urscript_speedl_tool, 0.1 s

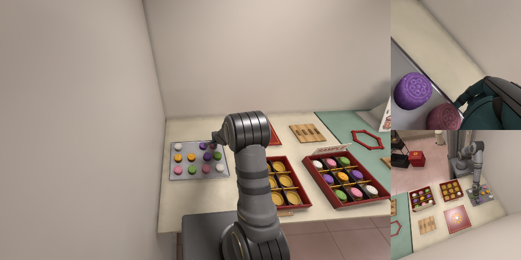R 105 700 536, 0 100 0, -7 0 100, 25, tips 13 13 104, 13 64 105, 5 37 62. Base. Head -5 48. Camera 732, 0 74 67, 100 0 0

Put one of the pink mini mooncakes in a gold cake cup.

speedl(in_tool([0.000, 0.000, 0.000, 0.00, 0.00, 0.00]), a=5)
rq_move(232)
set_thumb([0.000, 0.000, 0.000])
set_index([0.000, 0.000, 0.000])
set_middle([0.000, 0.000, 0.000])
set_base([0.000, 0.000, 0.00])
set_head([0.00, 0.00])
